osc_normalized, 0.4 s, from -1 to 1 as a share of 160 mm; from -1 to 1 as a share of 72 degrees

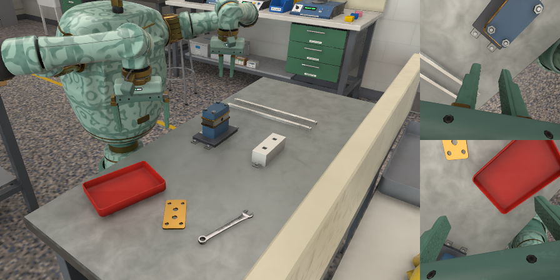R 454 -241 214, 1 0 -100, -67 -75 0, 110. L 402 191 219, -1 0 -100, -86 -51 1, 25. Base. Camera 1075 -732 629, -54 67 -51, 78 63 0

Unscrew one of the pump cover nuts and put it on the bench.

[0.000, 0.000, 0.000, 0.000, 0.000, 0.000, -1.00, -0.019, -0.044, -0.060, -0.001, 0.001, -0.660, 0.54, 0.000, 0.000, 0.000]
